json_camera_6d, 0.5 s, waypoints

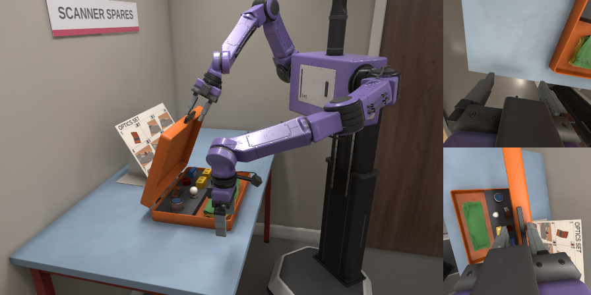R -98 -118 1173, -47 88 9, -88 -47 6, 40. L 11 210 930, 3 92 40, 24 -40 89, 94. Base. Camera 1453, -2 -93 -36
{"right": {"position": [-0.098, -0.118, 1.173], "rotation": [-0.096, 0.056, -0.994, -0.879, -0.472, 0.059], "gripper": 0.040}, "left": {"position": [0.011, 0.210, 0.930], "rotation": [-0.970, -0.068, 0.232, 0.239, -0.398, 0.886], "gripper": 0.094}, "base": [0.000, 0.000, 0.000]}

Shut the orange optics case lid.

{"right": {"position": [-0.066, -0.102, 1.170], "rotation": [-0.064, 0.083, -0.994, -0.830, -0.558, 0.006], "gripper": 0.040}, "left": {"position": [0.011, 0.210, 0.930], "rotation": [-0.971, -0.069, 0.231, 0.239, -0.397, 0.886], "gripper": 0.094}, "base": [0.000, 0.000, 0.000]}
